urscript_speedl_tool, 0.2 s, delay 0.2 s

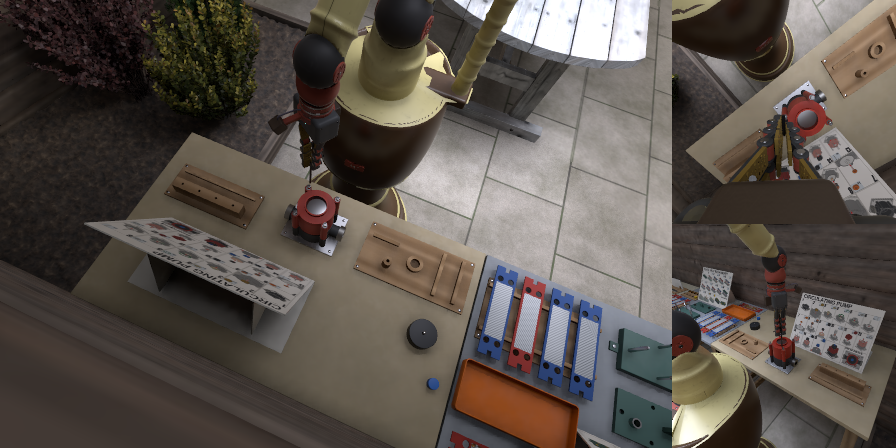R 10 721 487, 0 100 -1, 54 0 -84, 4. Base. Camera 1756, 8 91 42, 100 -8 0

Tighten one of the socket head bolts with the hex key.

speedl(in_tool([-0.005, 0.002, 0.022, 0.00, 0.00, 0.00]), a=5)
rq_move(255)
set_base([0.000, 0.000, 0.00])
